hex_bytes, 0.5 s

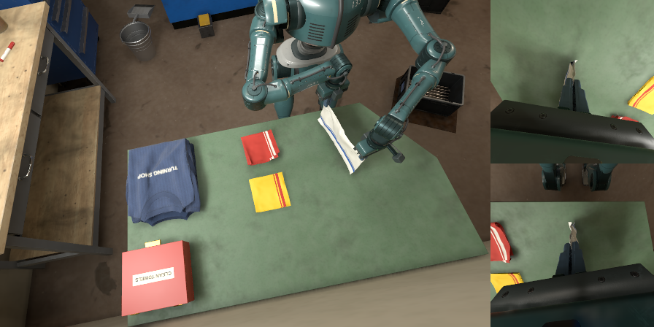R 269 884 626, 2 100 0, 92 -1 40, 2. L 370 883 382, 0 100 0, -92 0 -40, 2. Base. Camera 1843, -7 92 38, 100 8 0

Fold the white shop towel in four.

7516876FC7F880B480FFF8026C370381A7F7467FFF800800800
